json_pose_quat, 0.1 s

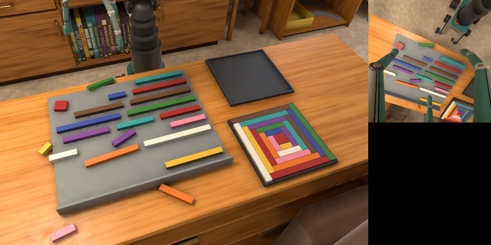R 492 -184 264, 0 1 -100, 0 100 1, 175, tips 0 -96 200, 83 48 200, -83 48 200. Base. Camera 1284 -143 776, -60 17 -78, 23 97 4
{"arm": {"position": [0.492, -0.184, 0.264], "rotation": [0.000, 0.000, 1.000, 0.005], "gripper": 0.175, "thumb": [0.000, -0.096, 0.200], "index": [0.083, 0.048, 0.200], "middle": [-0.083, 0.048, 0.200]}, "base": [0.000, 0.000, 0.000]}

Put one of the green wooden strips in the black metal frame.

{"arm": {"position": [0.494, -0.179, 0.264], "rotation": [-0.001, 0.000, 1.000, 0.002]}, "base": [0.027, 0.034, 0.025]}
